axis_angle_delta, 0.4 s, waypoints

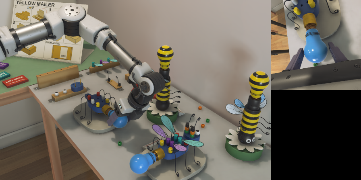R 641 -218 823, -22 51 -83, 97 1 -25, 69. Base. Camera 135 -984 1493, 52 69 -51, 80 -60 0

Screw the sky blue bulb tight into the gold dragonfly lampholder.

position: 0.0 0.1 -0.1; rotation: 0.03 -1.00 0.00 40.3
base: 0.0 0.0 0.0
